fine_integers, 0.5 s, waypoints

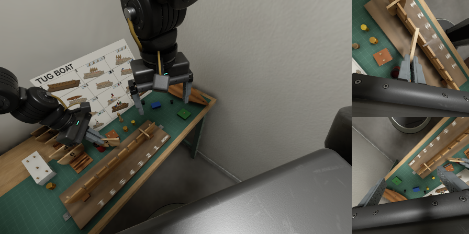R 378 -82 319, 0 0 -100, 0 100 0, 110. L 455 146 130, -13 -41 -90, -95 30 0, 5. Base. Camera 121 -24 598, 58 -20 -79, -33 -94 0
37807,-8200,31912,7,31414,-19,11000,45542,14571,13041,16325,-22203,3689,475,0,0,0

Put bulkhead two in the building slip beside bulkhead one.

37823,-8269,31898,8,31420,1,11000,46405,4988,14032,8122,-25842,1843,0,-22,-1,4
